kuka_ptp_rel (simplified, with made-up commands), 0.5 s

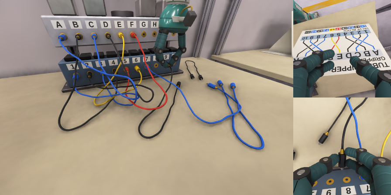R joints 98 63 -91 93 103 -73 -41, 504 -222 90, 0 5 -100, 4 100 5, 8, tips 0 -13 144, 12 13 146, -12 12 146. L joints 88 118 -46 109 122 -115 -83, 264 454 362, -1 1 -100, 30 95 1, 27, tips 0 22 146, 12 -21 147, -12 -21 147. Torso joints 478. Base. Head -20 35. Camera 190 -30 198, 77 -28 -58, -34 -94 0

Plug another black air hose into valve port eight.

R: PTP_REL {A1 -3.29, A2 -5.73, A3 0.80, A4 -10.03, A5 -0.32, A6 0.34, A7 -11.60}
R: GRIP(0.0)
L: PTP_REL {A1 0.02, A2 0.08, A3 0.00, A4 0.06, A5 0.05, A6 0.01, A7 0.00}
L: GRIP(26.6)
